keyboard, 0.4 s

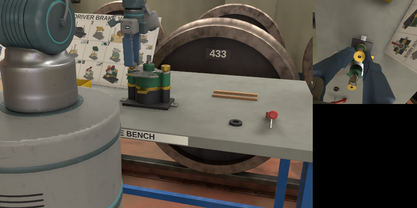R -74 262 1163, -1 100 0, 30 0 95, 28. Camera 1251, 0 33 94, 100 -1 0

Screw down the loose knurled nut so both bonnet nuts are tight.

> d8 s9 e50 x12
